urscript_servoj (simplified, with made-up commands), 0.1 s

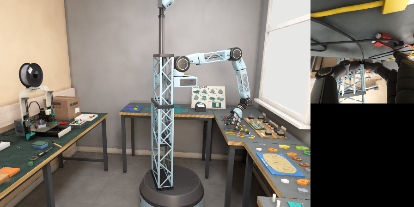R joints -1 76 -2 90 -9 60 94, 511 -61 34, -71 -17 -68, 11 -99 13, 9, tips 0 -18 158, 30 96 176, 0 14 161, -30 100 174. Torso joints 738. Base. Camera -506 -1774 635, 19 96 -21, 98 -19 0
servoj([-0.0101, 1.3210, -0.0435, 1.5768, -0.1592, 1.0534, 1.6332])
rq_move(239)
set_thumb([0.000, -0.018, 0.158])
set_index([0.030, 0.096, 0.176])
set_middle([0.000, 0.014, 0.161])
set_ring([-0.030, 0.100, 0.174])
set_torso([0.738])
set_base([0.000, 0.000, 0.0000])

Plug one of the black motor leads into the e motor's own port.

servoj([0.0393, 1.2223, -0.0511, 1.6867, -0.1568, 0.9340, 1.6032])
rq_move(255)
set_thumb([0.000, -0.007, 0.152])
set_index([0.030, 0.095, 0.176])
set_middle([0.000, -0.004, 0.150])
set_ring([-0.030, 0.100, 0.175])
